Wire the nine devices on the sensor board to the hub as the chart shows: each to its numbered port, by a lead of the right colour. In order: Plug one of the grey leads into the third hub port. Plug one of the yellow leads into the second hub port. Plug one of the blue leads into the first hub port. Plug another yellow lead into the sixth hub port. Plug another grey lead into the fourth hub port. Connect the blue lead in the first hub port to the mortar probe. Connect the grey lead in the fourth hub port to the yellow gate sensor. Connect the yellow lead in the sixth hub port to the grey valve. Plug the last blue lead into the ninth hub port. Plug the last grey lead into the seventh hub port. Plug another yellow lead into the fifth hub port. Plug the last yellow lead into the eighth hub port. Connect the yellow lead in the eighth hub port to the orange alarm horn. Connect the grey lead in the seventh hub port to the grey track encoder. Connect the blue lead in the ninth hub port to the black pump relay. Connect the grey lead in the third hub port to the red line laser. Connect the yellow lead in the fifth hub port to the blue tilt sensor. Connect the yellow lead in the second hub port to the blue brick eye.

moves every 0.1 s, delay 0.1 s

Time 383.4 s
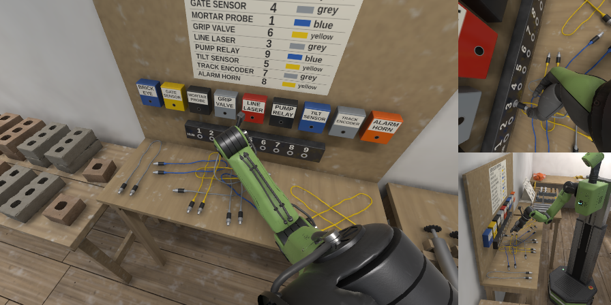C546 R500631380450548572572570504015t515525624i515568625m507543574r490540566e548628294 E466546

R505505469513485500500
R505507467512485500500
R505509466510485500500
R505510466509484500500
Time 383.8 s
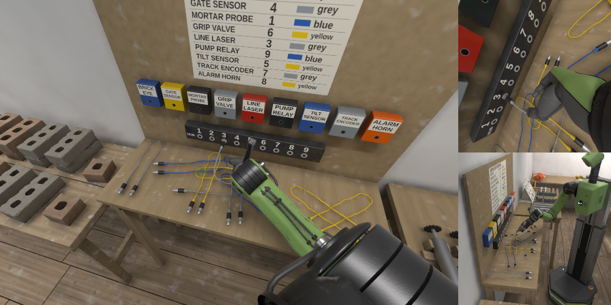C546 R502633366434535567568566532015t515525624i515568625m507543574r490540566e568627278 E466546

R505511467508483501500
R505512467506482501500
R505512467505481501500
R503511468504481501500
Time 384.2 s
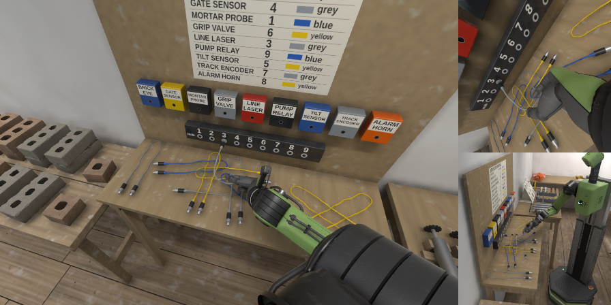C546 R504637353421528554558563552015t515525624i515568625m507543574r490540566e584619270 E466546

R502509471502481501500
R503509474501483501500
R504509478500485501500
R504508483500488501500
